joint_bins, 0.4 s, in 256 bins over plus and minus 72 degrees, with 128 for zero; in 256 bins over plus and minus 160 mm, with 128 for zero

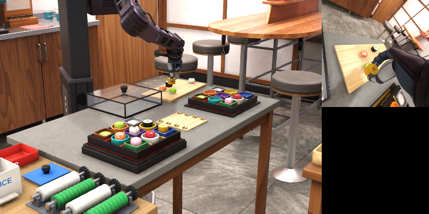R joints -24 66 -15 118 79 -41 -52, 273 -234 97, 0 0 -100, 38 93 0, 28, tips 12 19 105, 20 60 105, 6 60 105, -9 35 51, -18 34 47. Torso joints 831. Base. Camera -461 -1998 607, 34 88 -32, 93 -36 -1

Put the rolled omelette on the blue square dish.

150 120 131 102 123 126 154 43 128 128 128 128 128 128 128 128 128 128 128 128 128 128 128 128 128 128 128
